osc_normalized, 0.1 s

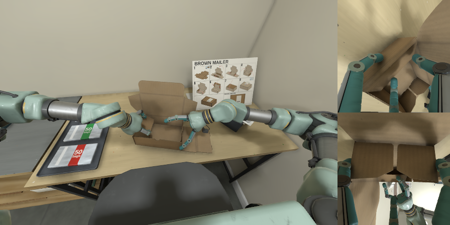R 429 -89 78, 18 80 -58, -78 47 41, 142, tips 0 -91 140, 81 49 138, -57 33 151. L 462 73 69, 41 -28 -87, 85 -21 48, 71, tips 0 54 147, 38 -12 148, -32 -17 147. Base. Camera 106 -12 527, 69 -9 -72, -13 -99 0

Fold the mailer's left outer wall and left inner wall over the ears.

[0.000, 0.000, 0.000, 0.000, 0.000, 0.000, -0.87, 0.000, 0.010, 0.001, -0.007, -0.009, 0.003, 0.013, -0.007, -0.004, 0.007, -0.003, -0.008, 0.040, -0.030, 0.028, 0.23, 0.000, 0.000, 0.000, -0.031, -0.019, -0.010, 0.000, 0.000, 0.000, 0.000, 0.000, 0.000]
